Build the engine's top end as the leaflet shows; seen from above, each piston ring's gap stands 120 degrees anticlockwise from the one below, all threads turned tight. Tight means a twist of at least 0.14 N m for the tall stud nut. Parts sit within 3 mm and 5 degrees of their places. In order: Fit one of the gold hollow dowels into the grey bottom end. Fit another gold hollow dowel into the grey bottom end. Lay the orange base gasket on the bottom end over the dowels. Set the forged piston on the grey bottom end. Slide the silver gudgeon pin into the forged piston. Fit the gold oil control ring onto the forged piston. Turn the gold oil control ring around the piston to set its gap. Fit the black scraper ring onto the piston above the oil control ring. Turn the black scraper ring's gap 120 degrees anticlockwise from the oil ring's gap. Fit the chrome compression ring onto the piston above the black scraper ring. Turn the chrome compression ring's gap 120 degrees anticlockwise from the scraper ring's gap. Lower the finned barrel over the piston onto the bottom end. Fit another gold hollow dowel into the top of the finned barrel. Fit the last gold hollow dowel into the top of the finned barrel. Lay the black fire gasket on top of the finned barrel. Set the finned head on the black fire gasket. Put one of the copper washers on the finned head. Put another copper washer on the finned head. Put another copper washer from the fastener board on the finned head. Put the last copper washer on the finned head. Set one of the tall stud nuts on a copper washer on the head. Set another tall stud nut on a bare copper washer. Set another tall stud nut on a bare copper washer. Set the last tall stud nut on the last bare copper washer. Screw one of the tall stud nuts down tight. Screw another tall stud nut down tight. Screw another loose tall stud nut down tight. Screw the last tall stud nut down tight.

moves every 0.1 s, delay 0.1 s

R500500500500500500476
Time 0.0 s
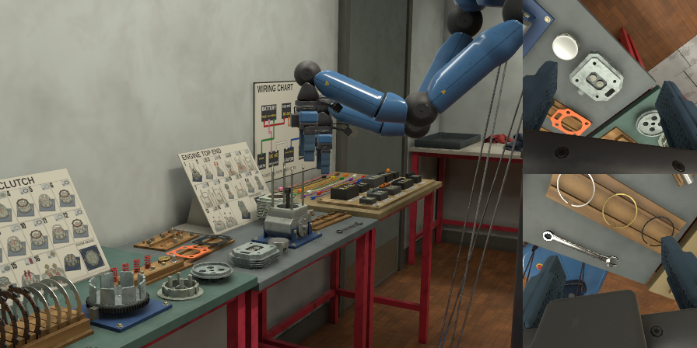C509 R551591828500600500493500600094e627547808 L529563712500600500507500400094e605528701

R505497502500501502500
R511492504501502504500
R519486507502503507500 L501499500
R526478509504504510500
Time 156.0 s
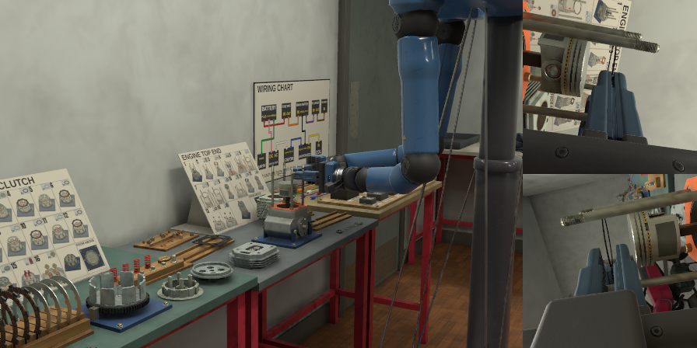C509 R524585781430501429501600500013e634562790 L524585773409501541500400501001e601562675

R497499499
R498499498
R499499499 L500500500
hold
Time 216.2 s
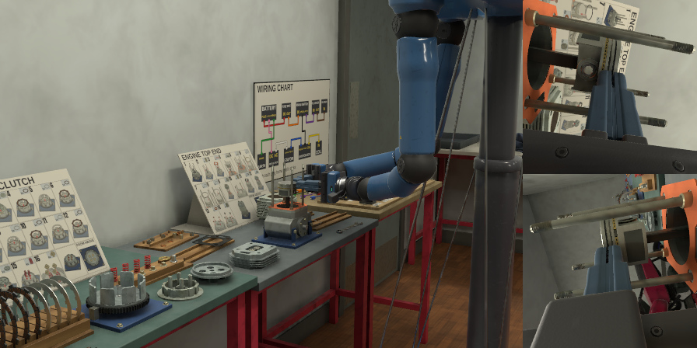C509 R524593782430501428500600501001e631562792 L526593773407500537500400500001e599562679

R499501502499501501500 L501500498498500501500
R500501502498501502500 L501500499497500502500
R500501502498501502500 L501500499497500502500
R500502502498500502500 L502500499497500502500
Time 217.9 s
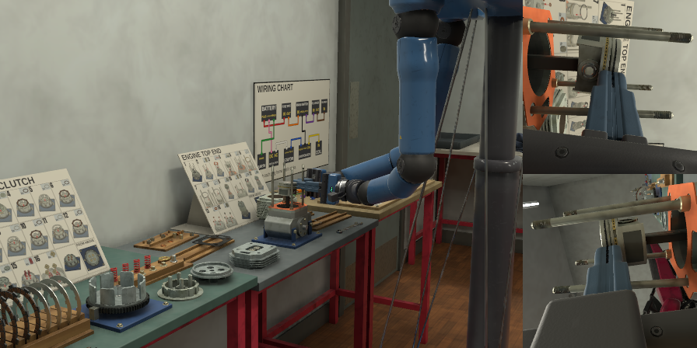C509 R524594782432488428491599492001e627561794 L526593773408496538508401508001e599562680

R500504501499500502500 L501502498498499502500
hold
hold
hold
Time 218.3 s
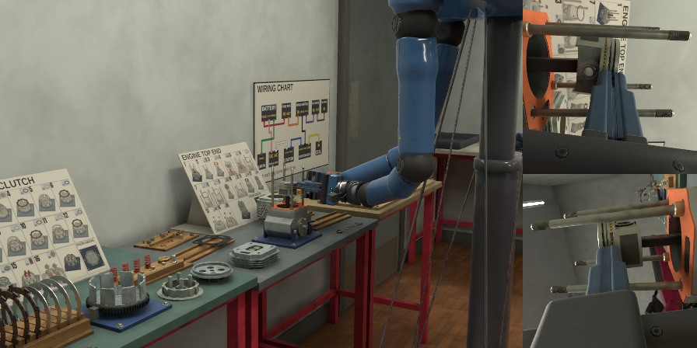C509 R524595783431486429489599491000e625561795 L526593773408494538510401510001e599563681

L500500500500500500500
hold
hold
L501500499
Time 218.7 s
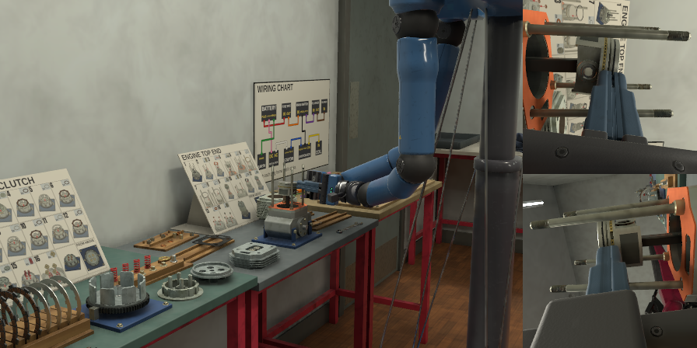C509 R524595783431486429489599491000e625561795 L526593773408494538511401509001e599563681

hold
R500499500500500500510
R500499500500500500508
hold
hold
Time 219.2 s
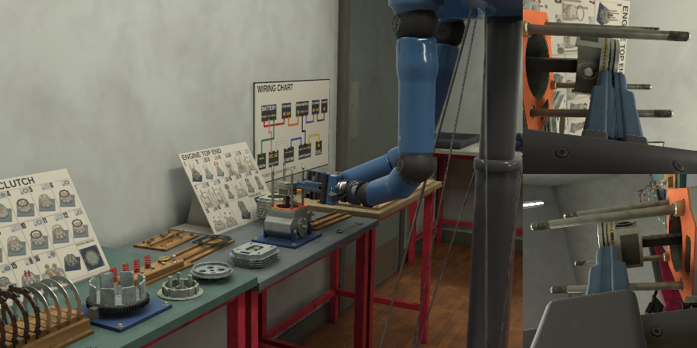C509 R524595783431486429489599491000e625561795 L526593773408494538510401509001e599563681

hold
R501499499500501500500 L501500500
R502497499500502500500 L501500501500499500500
R503496499500502500500 L501500501500498500500
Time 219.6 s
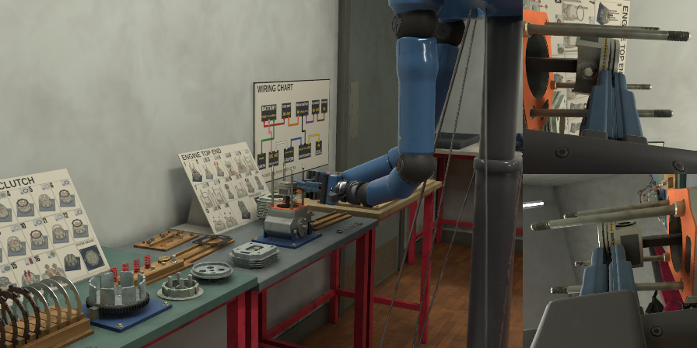C509 R524594783431486429489599491006e626561794 L526593773408494538510401509001e599563681

R502496499500502500500
R501498498 L500500501500499500500
R499499498
hold
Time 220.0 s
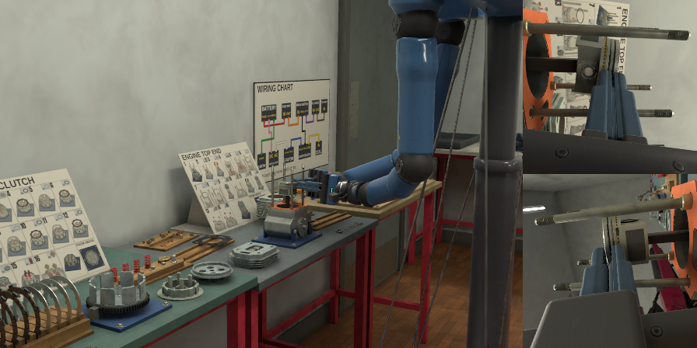C509 R524593782429486431489599492006e629561793 L526593773407494535510401509001e598563682

R498500499
hold
hold
R500499500
